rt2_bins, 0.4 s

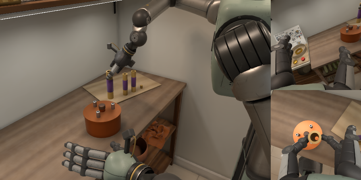R 579 -122 280, 58 9 -81, 15 -99 0, 26, tips 0 -24 145, 23 87 142, 0 19 146, -23 78 145. L 391 378 307, 91 -38 -16, -41 -82 -39, 126, tips 0 76 145, 23 -74 147, 0 -74 147, -23 -74 147. Base. Camera 151 740 722, 29 -83 -48, -94 -33 1

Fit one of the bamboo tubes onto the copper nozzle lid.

0 135 201 134 128 128 160 232 128 128 128 128 128 128 128 128 128 128 128 128 128 128 128 128 128 128 0 128 128 128 128 128 128 128 128 128 128 128 128 128 128 128
